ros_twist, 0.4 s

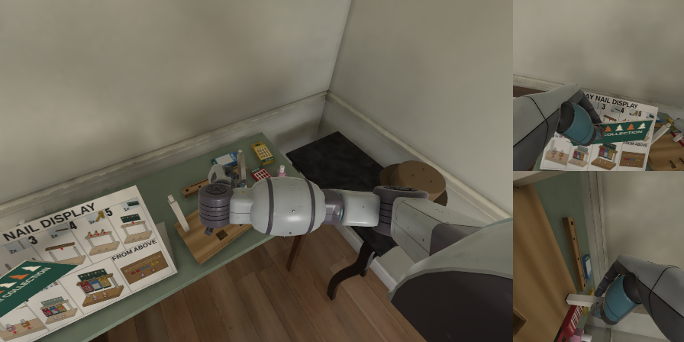R 611 -163 897, 28 -72 -63, 95 31 6, 4, tips 22 40 153, 25 73 155, 9 56 79. L 406 393 1060, 23 -70 -68, -95 -31 1, 0, tips 22 -51 153, 25 -69 154, 9 -56 79. Base. Camera 140 -30 1511, 60 -25 -76, -38 -92 0

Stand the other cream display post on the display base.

right_twist: {linear: {x: 0.001, y: 0.001, z: -0.005}, angular: {x: 0.00, y: 0.01, z: 0.00}}
right_gripper: {position: 0.000}
right_thumb: {thumb_x: 0.000, thumb_y: 0.000, thumb_z: 0.000}
right_index: {index_x: 0.000, index_y: 0.000, index_z: 0.000}
right_middle: {middle_x: 0.000, middle_y: 0.000, middle_z: 0.000}
left_twist: {linear: {x: 0.000, y: 0.000, z: 0.000}, angular: {x: 0.00, y: 0.00, z: 0.00}}
left_gripper: {position: 0.000}
left_thumb: {thumb_x: 0.000, thumb_y: 0.000, thumb_z: 0.000}
left_index: {index_x: 0.000, index_y: 0.000, index_z: 0.000}
left_middle: {middle_x: 0.000, middle_y: 0.000, middle_z: 0.000}
cmd_vel: {linear: {x: 0.000, y: 0.000}, angular: {z: 0.000}}
